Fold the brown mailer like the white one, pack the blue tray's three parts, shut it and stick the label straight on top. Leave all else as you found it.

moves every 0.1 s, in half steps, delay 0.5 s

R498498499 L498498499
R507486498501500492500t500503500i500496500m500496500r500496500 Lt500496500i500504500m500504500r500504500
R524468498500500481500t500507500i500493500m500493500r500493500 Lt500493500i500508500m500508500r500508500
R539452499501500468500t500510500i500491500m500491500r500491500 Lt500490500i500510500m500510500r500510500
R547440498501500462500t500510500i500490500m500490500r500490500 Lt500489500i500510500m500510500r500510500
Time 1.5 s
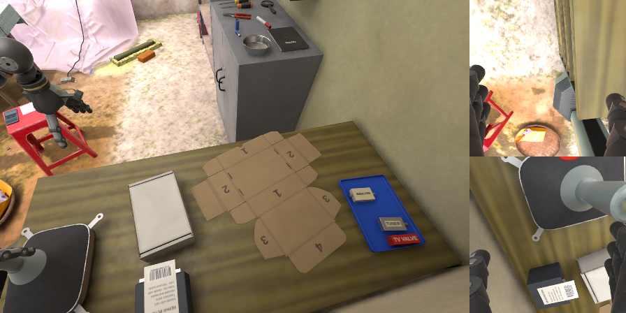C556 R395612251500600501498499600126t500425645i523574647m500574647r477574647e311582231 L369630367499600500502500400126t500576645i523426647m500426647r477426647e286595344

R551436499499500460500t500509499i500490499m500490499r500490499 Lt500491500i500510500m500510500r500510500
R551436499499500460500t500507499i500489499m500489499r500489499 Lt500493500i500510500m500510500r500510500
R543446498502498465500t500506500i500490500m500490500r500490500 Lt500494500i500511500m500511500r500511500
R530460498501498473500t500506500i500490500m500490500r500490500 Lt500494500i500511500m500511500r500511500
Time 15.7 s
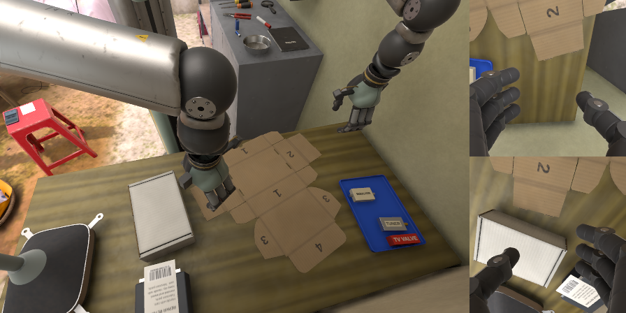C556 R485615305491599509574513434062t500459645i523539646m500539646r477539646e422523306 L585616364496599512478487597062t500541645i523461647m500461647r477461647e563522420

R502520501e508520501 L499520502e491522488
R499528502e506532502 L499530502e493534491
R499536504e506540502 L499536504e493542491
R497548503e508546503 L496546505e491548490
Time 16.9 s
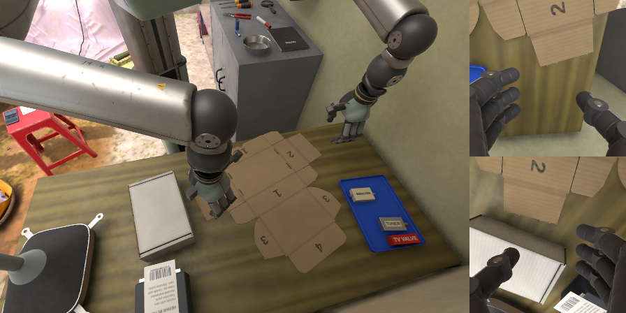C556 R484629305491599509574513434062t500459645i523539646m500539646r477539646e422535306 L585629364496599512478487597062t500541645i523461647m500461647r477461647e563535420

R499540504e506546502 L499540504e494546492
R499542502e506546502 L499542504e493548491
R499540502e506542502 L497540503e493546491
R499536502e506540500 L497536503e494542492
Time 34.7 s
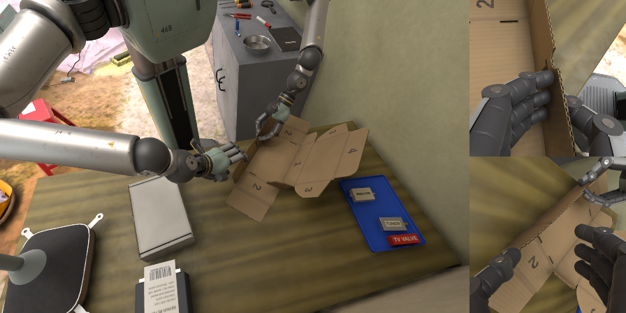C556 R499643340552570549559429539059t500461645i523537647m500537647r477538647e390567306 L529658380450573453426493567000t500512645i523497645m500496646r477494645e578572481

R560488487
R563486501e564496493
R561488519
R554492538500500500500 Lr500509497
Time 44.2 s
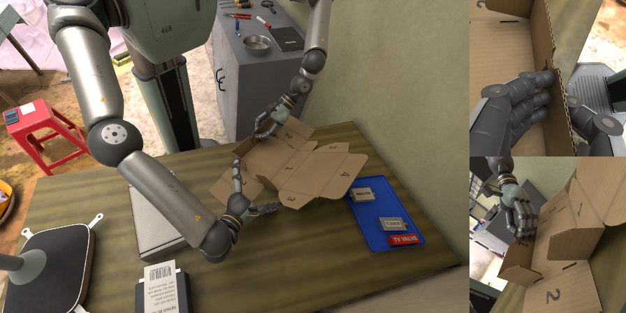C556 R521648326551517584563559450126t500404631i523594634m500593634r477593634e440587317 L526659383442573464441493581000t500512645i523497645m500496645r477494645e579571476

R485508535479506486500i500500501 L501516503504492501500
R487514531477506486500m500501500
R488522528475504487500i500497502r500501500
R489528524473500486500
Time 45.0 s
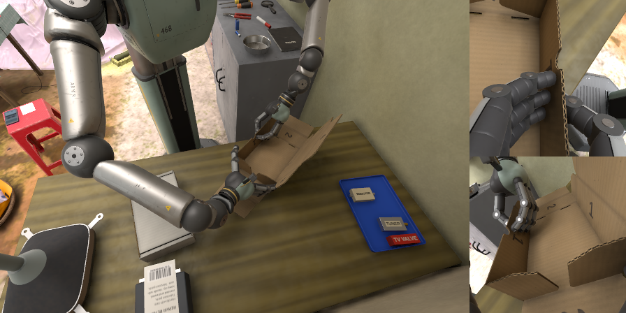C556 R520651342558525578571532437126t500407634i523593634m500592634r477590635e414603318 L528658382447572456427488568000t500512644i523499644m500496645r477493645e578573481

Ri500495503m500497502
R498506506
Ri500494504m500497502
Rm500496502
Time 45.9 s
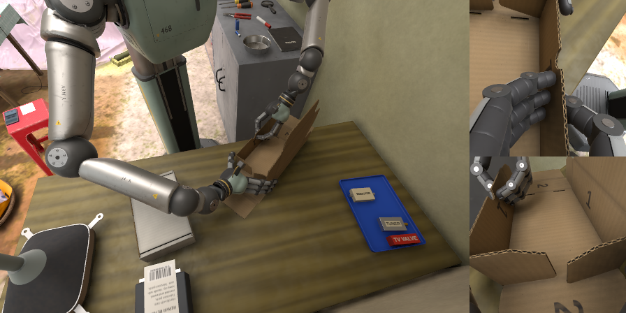C556 R518659345564537567572499431126t500407634i523593634m500592635r477591635e404606320 L528658382447572456427488568000t500512644i523499644m500496645r477493645e578573481

R512498496r500499500
R504498499500496500500t500504503i500501500r500501500
Rt500503502i500498502m500497502r500498501
Rt500511505i500493504m500492504r500493503
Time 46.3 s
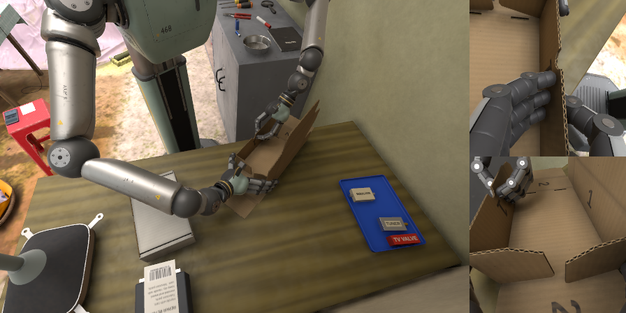C556 R519660345562538569575499433126t500411636i523594634m500591635r477588638e407605320 L528658382447572456427488568000t500512644i523499644m500496645r477493645e578573481

Rt500519508i500487507m500488506r500488506
Rt500522509i500487507m500488506r500487506
Rm500489505r500487505
Rt500518506i500492504m500489505r500487505
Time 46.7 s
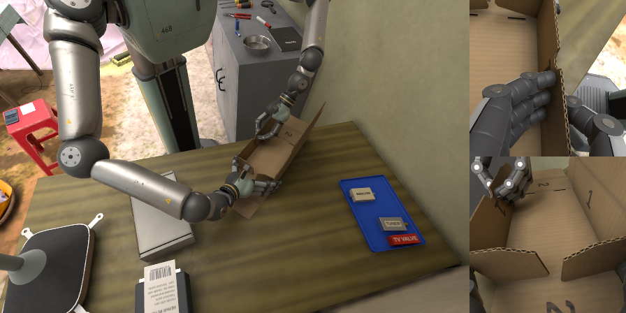C556 R521660343559537572578500437126t500414639i523593634m500591636r477586639e413603319 L528659381447572455427489568000t500512644i523499644m500496645r477493645e578573481

Rt500517506m500490505r500488505
hold
Rt500516505i500494503m500491504r500488505
R499498502500500500500t500517505m500490504
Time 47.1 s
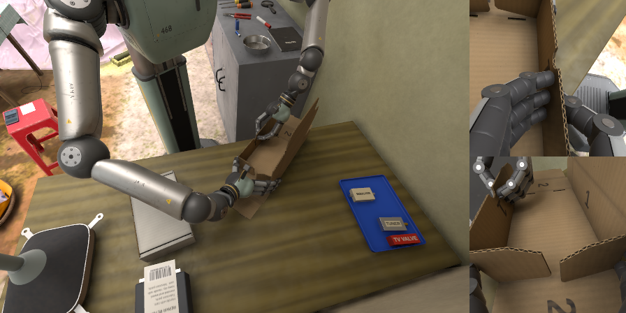C556 R521659343558537572578500437126t500421642i523586638m500585639r477582642e413603318 L528658381447572455427488567000t500512644i523498644m500496645r477494645e578573481

Ri500493504m500489505r500487505
R500500500t500517505
hold
Rt500516505i500494503m500490504r500488504
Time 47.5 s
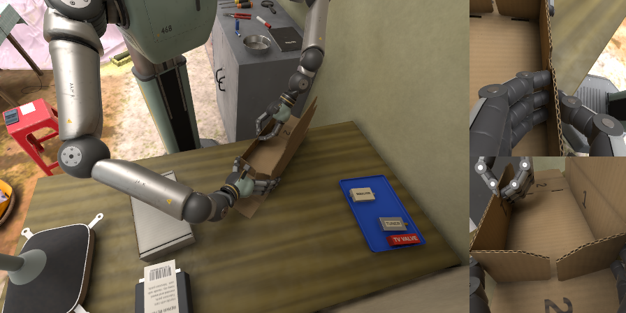C556 R521659343558537573578500438126t500425644i523583640m500582641r477579643e413603318 L529658381447572455427488567000t500511644i523495645m500496645r477496644e578573481

Rt500507503i500498501m500496502r500495502
Rt500501500i500501500m500501500r500501500
Rt500500499i500501499m500501499r500501499
Rt500500499i500501499m500501499r500501499
Rt500499500m500501499r500501499
Ri500501499m500501499
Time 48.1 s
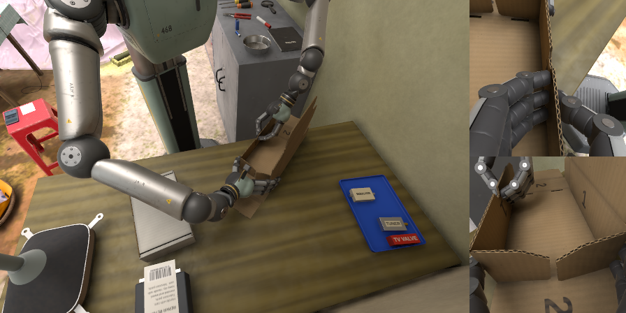C556 R521659343558537573578500438126t500425644i523583641m500582641r477578644e413603318 L529658381447572455427488567000t500511644i523495645m500496645r477496644e578573481

hold
Rt500502501
R502500501t500503501
R504502501500498500500
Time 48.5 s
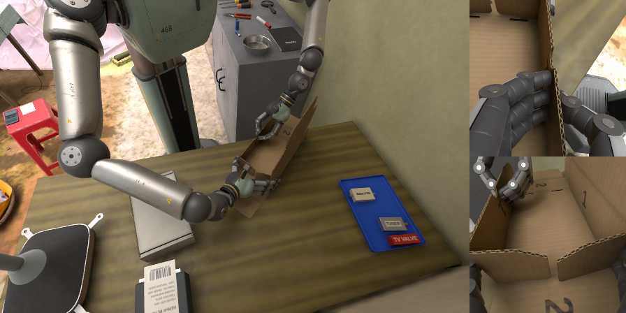C556 R521659343558537573578500438126t500422642i523585639m500584640r477580642e413603318 L528658381447572455427488567000t500511644i523496645m500496645r477496644e578573481

R508502503500494500500t500504501
R509500503500492500500
R509500505500492500500t500496498i500502499m500502499r500503499
R507500505500494500500t500497499i500501500m500499500r500500501
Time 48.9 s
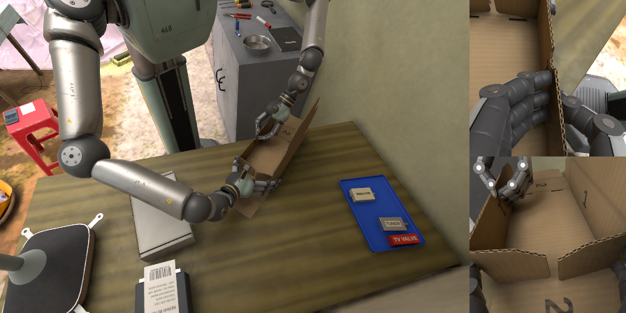C556 R521659343558537573578500438126t500420642i523587638m500585639r477581642e414603318 L528658382447572455427488567000t500511644i523496645m500496645r477496644e578573481

Rt500502501i500497502m500496502r500496502
Rt500508504i500494503m500494503r500493503
Rr500494502
Rt500506503i500497502
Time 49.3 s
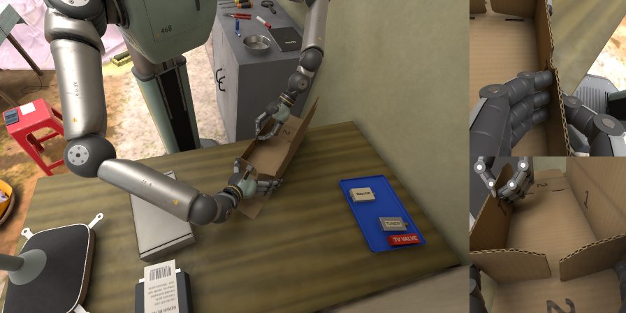C556 R523659343555537575581500441126t500421642i523588637m500586638r477582641e418602318 L528658381447572455427488567000t500512644i523496644m500496645r477496644e578573481

Rt500504502m500496502r500496502
Rt500503502i500498501m500497502r500497502
R500500506t500501501i500499501m500499501r500499501 L496516505502504501500
Rt500501500i500499500m500500499r500499500 L499516504502506501500
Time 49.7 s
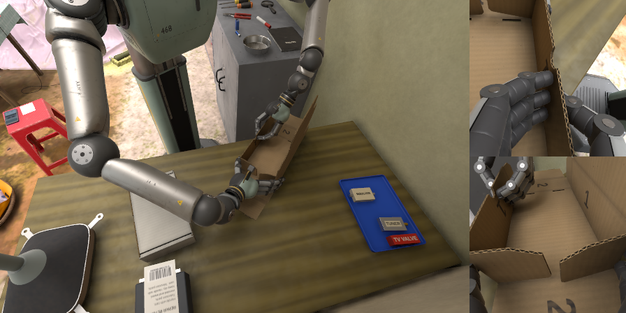C556 R524659343554537576582500442126t500421642i523587638m500586639r477582641e420601318 L528659381447572455427488567000t500512644i523497644m500496645r477496644e578573481

Rt500500499i500500499m500500499r500500499 L499516502503508499500
Ri500500499m500501499r500500499 L501516503503510499500
R500498506500498500500t500499499i500501499r500501499 L501516503503510499500
R502498507500496500500t500497499i500503499m500502499r500502499
R504498508500494500500t500490494i500507497m500507496r500507495 L499516502501504498500
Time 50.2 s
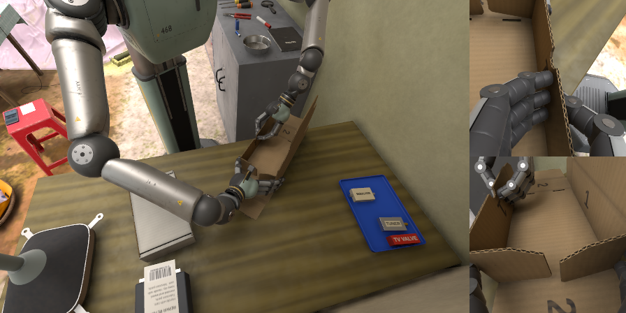C556 R523659343554537576582500442126t500420642i523588638m500587638r477583641e420601318 L528659381446572456428488568000t500512644i523497644m500496645r477496644e578573481

R505498510500492500500t500486491i500508496m500509495r500509494
R505498510500492500500t500490493i500506496r500508494
R504498508i500503498m500502499r500503498
R502498507500496500500m500498501
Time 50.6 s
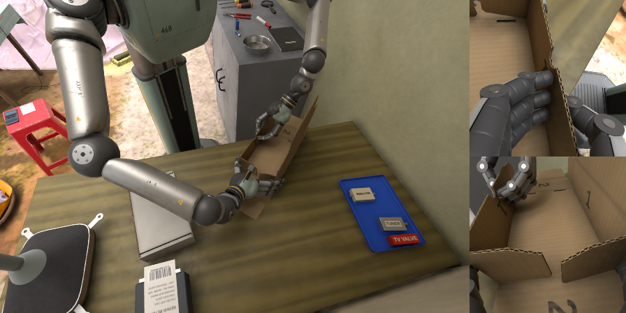C556 R523659344553537576582500443126t500419641i523589636m500588637r477585639e420601318 L528659381443572459432487572000t500513644i523497644m500497645r477496644e579573478

Rt500498499m500497502
R501498504m500497502
Ri500499500m500497501
Rt500501501i500501500m500500499r500498501
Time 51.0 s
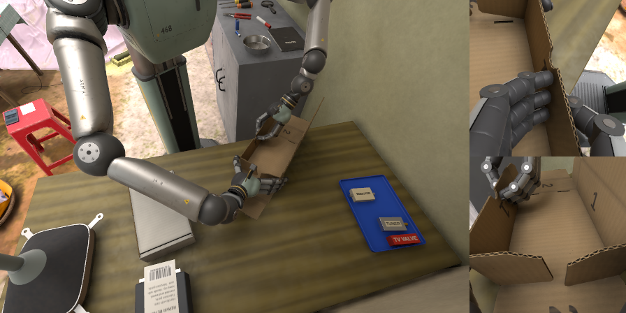C556 R524659345550537578584500446126t500408634i523599631m500597632r477593634e424599318 L528659381443572460433488573000t500513644i523497644m500497645r477497644e579573478

R503498503t500505504i500501500r500495504
R506500500t500506505m500502499r500494504
R510500497t500506505i500499500r500495504
R510500495t500507505i500499500r500494504 L499516504502500501500
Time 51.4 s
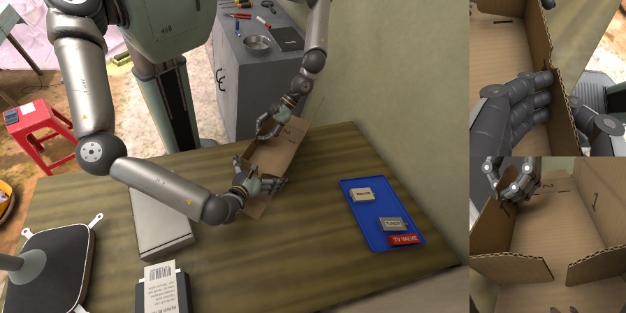C556 R525659345550537579584500446126t500405632i523600630m500595633r477593634e425599318 L528659381443572460433488573000t500513644i523497644m500497645r477497644e579573478

R510498497t500504502m500499500r500499500 L499514504502496501500
R507498498t500508504i500500501m500497502r500498500 L496514505503490499500
Ri500501500r500499500 L496512505503488499500
Rt500507504i500499501r500498501 L496510505502486501500
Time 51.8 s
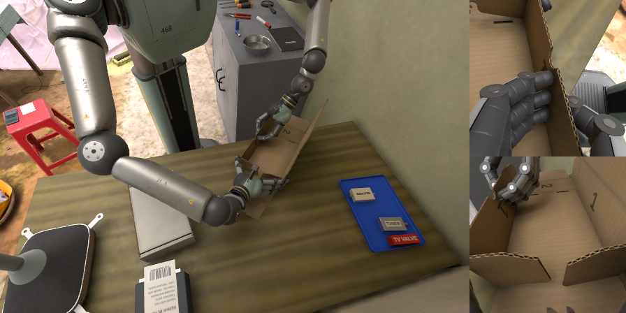C556 R526660345550537579585500447126t500409636i523602629m500595633r477589637e426599318 L528659381443572459433488573000t500513644i523497644m500497645r477497644e579573478

R501500503498504499500i500497502m500499501 L502510507502490501500
R502500505498508499500t500505503r500497502 L510510508502498501500
R502500507500512500500t500503502i500499500 L519508507503508499500
R502500507500512500500r500499500 L524508504503514499500
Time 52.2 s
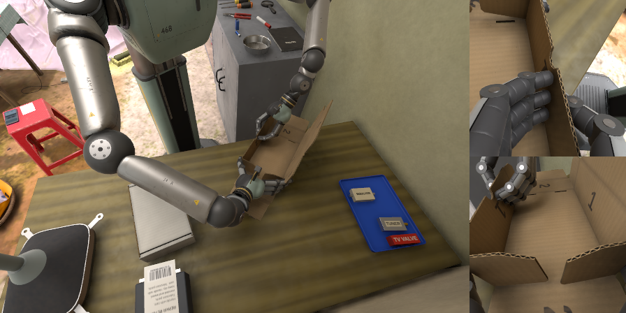C556 R527660344549537579585500447126t500413638i523602629m500594634r477587638e430598318 L529659381446572456428488569000t500513644i523497644m500497645r477496644e578573480

R502500505500510500500r500499500 L520508503500512500500
R501500504500508500500i500499501m500498501r500499501 L516506503500508500500
Rr500498502 L509506505
R499500502
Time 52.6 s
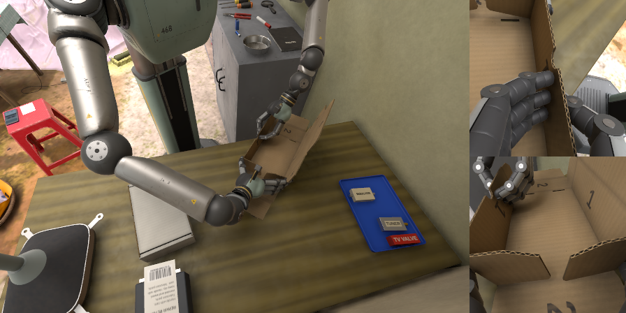C556 R528659344551538577583500445126t500416639i523600631m500593635r477586639e428599318 L530659382448572454426488566000t500513644i523498644m500497645r477495644e578573483

Ri500498502
Ri500499501m500498502
Rm500498501r500498501
Rt500501500m500499500r500499500 L499508502502502501500
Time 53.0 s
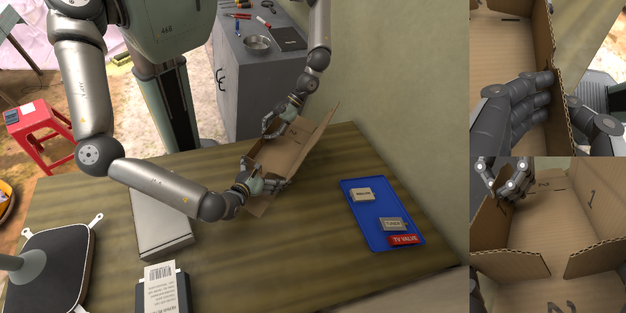C556 R528660345556538574579500439126t500417640i523599631m500593635r477586638e422602319 L535658383444572458431488571000t500513644i523498644m500496645r477495644e578572481

Rt500499500i500500499m500500499r500501500 L499512502
R499498502500500500500i500501499m500501499r500501499 L499514502
Rt500499499i500502498m500502499r500501499 L499516504
Rt500499499i500502499m500502499r500502499 L499518504
Rt500498498m500503499r500503498 L499520502
Ri500501499m500501499
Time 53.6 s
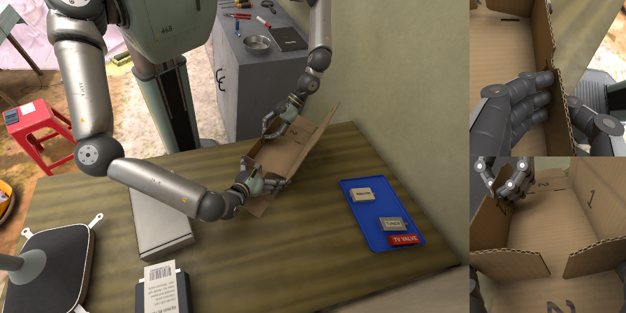C556 R529660345557538573579500439126t500417640i523599631m500592635r477586639e422603319 L535659383444572459432487572000t500513644i523498644m500496645r477495644e579572480

R499500502m500499501r500501499
R501500503501498498500m500498501
R504500501m500497502
R507500505503496499500i500501500
R508502507505494498500
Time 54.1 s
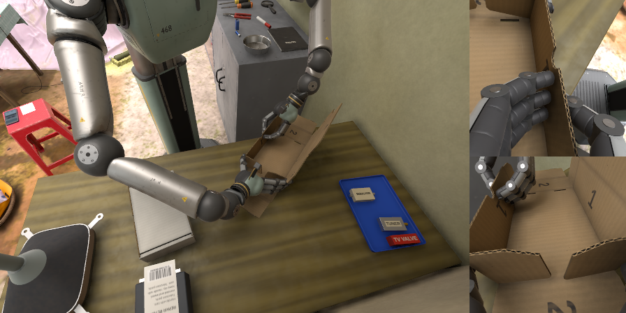C556 R528659345557538573579500439126t500415639i523601629m500595633r477588638e422603320 L535659383444572459432488572000t500513644i523498644m500497645r477496644e579572480

R509500505503494497500
R507500505501494498500m500497502
Rm500496502
Ri500497502m500496503
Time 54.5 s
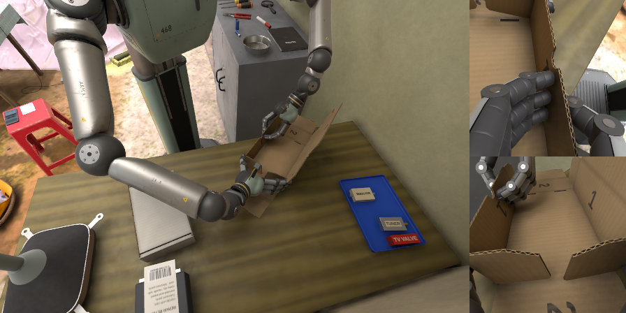C556 R529660345556537574580500439126t500413638i523601630m500594634r477589637e424603320 L535659382444572459432488572000t500513644i523498644m500497645r477496644e579572480

R500498506m500496503
Ri500497502m500496503 L498520506503500499500
Rm500495503
Rt500498499i500499500m500498501
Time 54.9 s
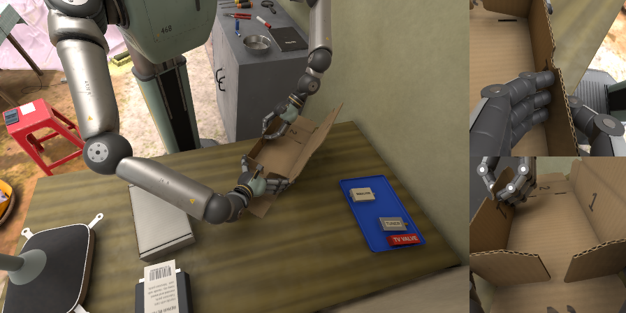C556 R530660346555534576581500442126t500413638i523603628m500595633r477590636e427602320 L535659382444572459432488572000t500513644i523498644m500497645r477496644e579572480

Rt500502502i500501500m500501500
R501500504500500500500i500501499r500501500
Rt500504503
R499500504500500500500t500505503i500496503m500496502r500496502
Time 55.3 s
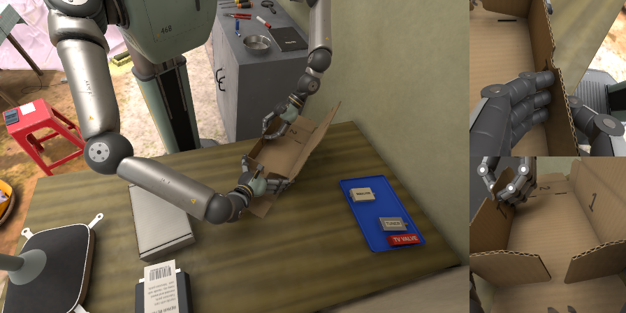C556 R531660346555534576581500442126t500413638i523602629m500594634r477590636e427602320 L535659382444572459431488572000t500513644i523498644m500497645r477496644e579572480

Rt500504502i500498502r500496502
Rt500505503i500497503m500495503r500495503
Rt500504502i500498502
Rm500497502
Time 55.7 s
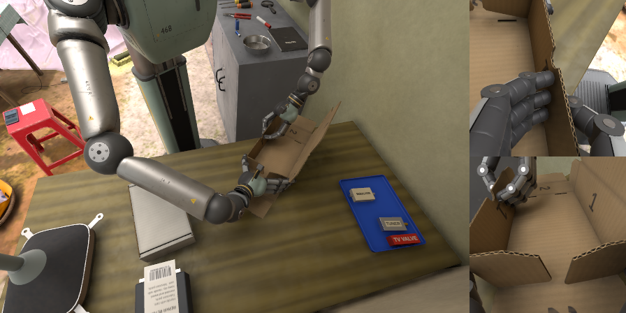C556 R531660346555534576581500441126t500413638i523603628m500596633r477591636e427602320 L535659382444572458431488572000t500513644i523498644m500497645r477496644e579572480

hold
R501500504500502500500
hold
hold
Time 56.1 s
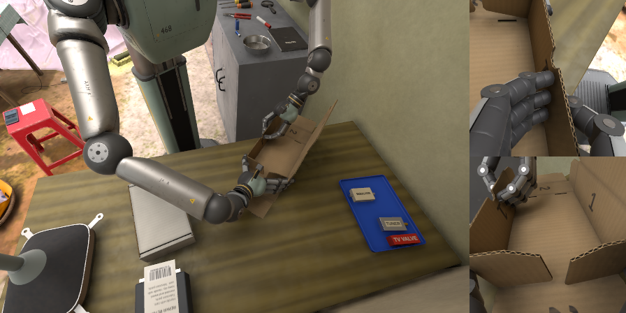C556 R530660346555534576581500442126t500415639i523601630m500594634r477590636e427602320 L535659382444572458431488572000t500513644i523498644m500497645r477496644e578572480

hold
R501500503 L499518504503498499500
R502500501 L501516503
R503500499 L504516499502496501500
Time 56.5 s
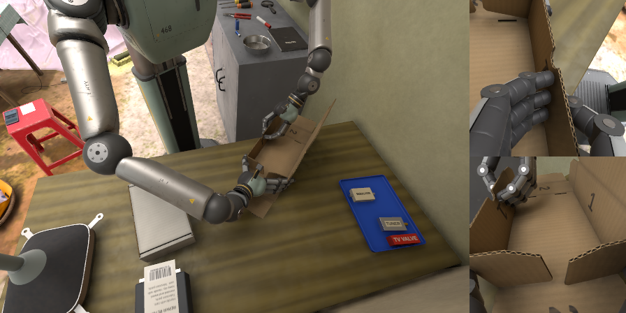C556 R530660346556534576581500441126t500416640i523600631m500593634r477589637e426602320 L535659382444572458431488572000t500513644i523498644m500497645r477496644e578572480

R503500499 L507514498502494501500
R503500499r500496502 L507512498503494499500
R501500498t500502501 L505512498503494499500
R501500498t500501501m500497502 L505512498501494498500
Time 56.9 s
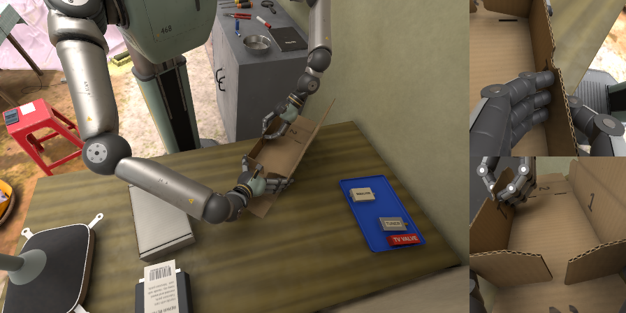C556 R530660346555534576581500441126t500416640i523600631m500593634r477589637e426602320 L535659382445572458431488571000t500513644i523498644m500497645r477496644e578572481

L503510497
R500500500i500499500
R500500500i500498501
Rt500502501r500496503
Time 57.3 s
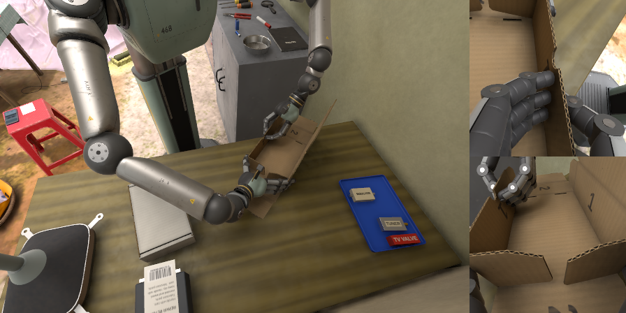C556 R531660345556534576581500441126t500417640i523600631m500593634r477589637e427602320 L536659382446572457428487569000t500513644i523498644m500497645r477496644e578572481

hold
Rr500495503
Ri500499501
Rt500503502i500495504m500496504r500495504
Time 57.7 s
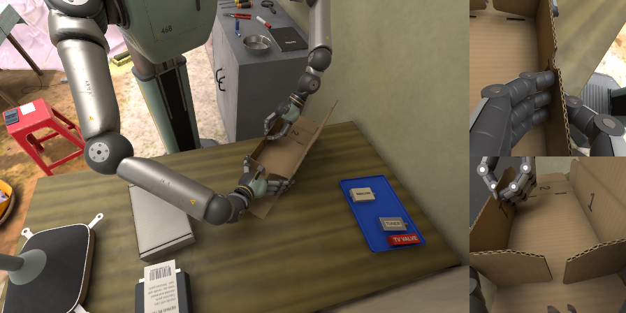C556 R531660344556534576580500441126t500417640i523599632m500592635r477588637e427602320 L537659381447572455427488567000t500513644i523498644m500497645r477496644e578573482

Rt500504502i500491507r500494505
Ri500487508
Ri500487508
Ri500487507m500497502
Ri500487507m500497502
Rm500497502
Rm500497502
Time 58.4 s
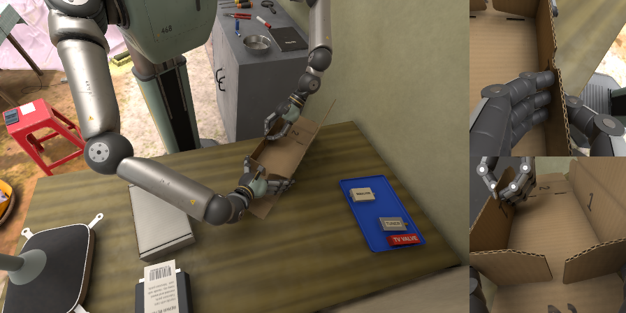C556 R531660344556534575580500440126t500418641i523595634m500591637r477588639e427602320 L537659381447572455427488567000t500513644i523498644m500497645r477496644e578573482

Rr500495503
hold
hold
R497504508 L497508501
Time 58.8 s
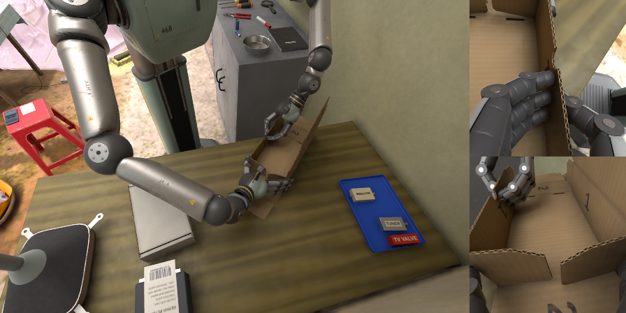C556 R532659344557534575580499440126t500419641i523588639m500588639r477586641e427602320 L537659381447572455427488567000t500513644i523498644m500497645r477496644e578572482

R497506508 L497506501
R497508508 L497504501
R495508507 L498502499
hold
L499502497500500500500
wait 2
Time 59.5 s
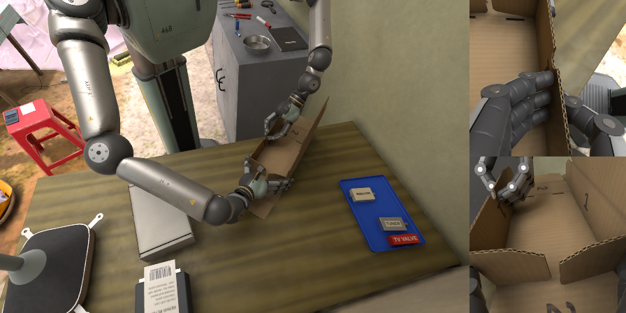C556 R532660344557534575580499440126t500419641i523588639m500587640r477585642e427602320 L537658381447572455427487567000t500513644i523498644m500497645r477496644e578572482

Rt500501501i500495503m500499501r500498501 L498506499
R497504509t500499500i500500501m500501500r500501500 L498510499
R498502512i500501500 L501512498
R499500510t500500499i500499500m500500499r500500499 L501514496e501502485
R501500509t500499499i500498501m500500499r500499500 L503516497e502502484
Ri500498500r500500499
Rt500497498i500500499m500502498r500501499
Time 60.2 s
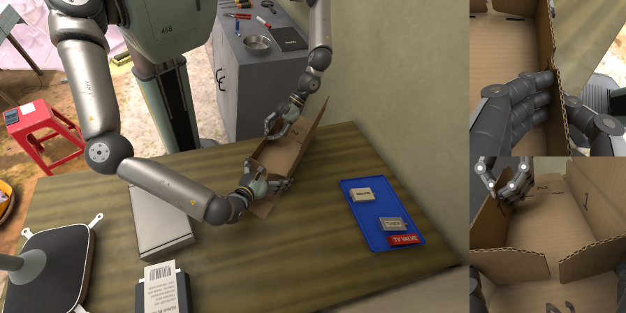C556 R532660344557534575580499440126t500418641i523587639m500587640r477585642e427602320 L537658381447572456427487567000t500512644i523498644m500497645r477496644e578572482

Rr500501499
Rt500499499m500501499 L501514498
R499498504i500498501
Ri500497502
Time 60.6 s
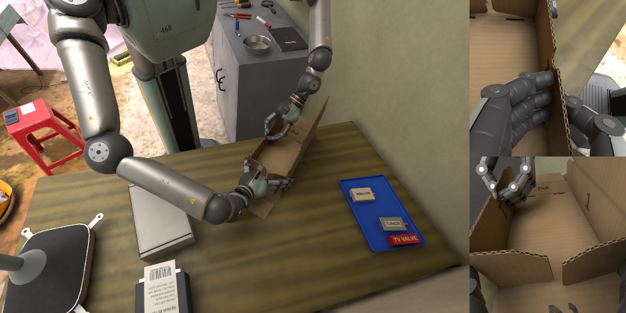C556 R532660345557534575580499440126t500418641i523592636m500590638r477588640e427602321 L537659381446572455427487567000t500513644i523498644m500497645r477496644e578572481

Rr500498501
Ri500496503m500499501r500498502
Rr500497502
Ri500495503
Rm500498501
